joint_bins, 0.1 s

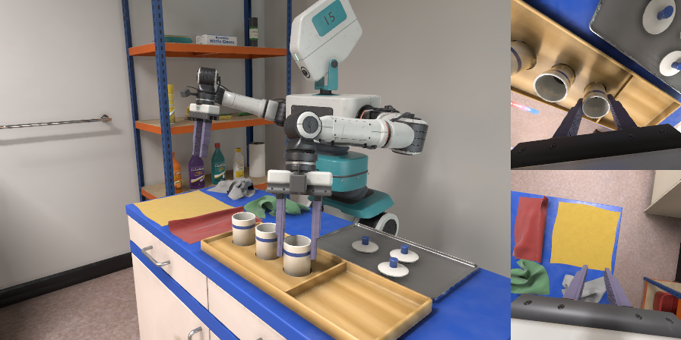R joints 109 40 -88 97 -82 97 -122, 496 -185 156, 17 0 -99, -1 -100 0, 40. L joints 92 46 -83 62 -105 90 -125, 622 429 57, 20 16 -97, -64 77 0, 56. Torso joints 216. Base. Camera 1115 934 404, -59 -77 -24, -79 61 -1

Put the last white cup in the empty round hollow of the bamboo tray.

128 128 128 128 128 128 128 79 128 128 128 128 128 128 128 148 128 128 128 128
